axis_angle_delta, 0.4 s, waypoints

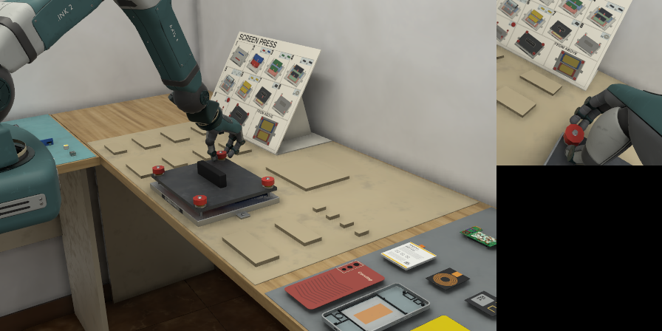R 629 317 54, 1 36 -93, 100 3 3, 28, tips 9 26 123, 24 69 126, 7 69 125. Base. Camera -46 -924 568, 48 80 -36, 85 -53 -3

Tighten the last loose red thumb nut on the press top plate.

position: -0.1 0.2 0.1; rotation: -0.59 -0.24 0.77 49.3; gripper: 3.1; thumb: 0.4 -0.2 0.1; index: 0.0 0.1 0.0; middle: 0.0 0.1 0.1
